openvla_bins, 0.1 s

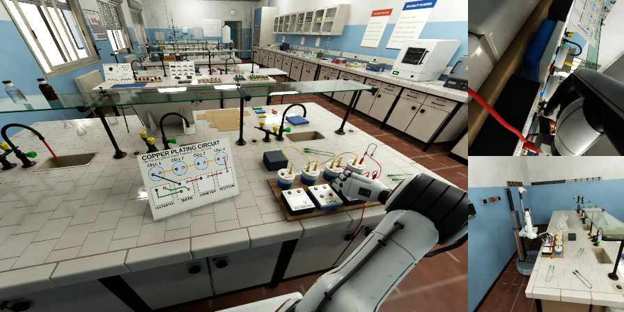R 542 124 872, 14 -25 96, -99 -12 12, 0, tips 24 51 154, 26 82 156, 9 61 98, -14 58 88, -31 56 81. Base. Camera 1599, 0 -81 -59

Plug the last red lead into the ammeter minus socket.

128 122 124 128 128 128 6 128 128 128 128 128 128 128 128 129 128 128 130 128 128 128 128 128 128
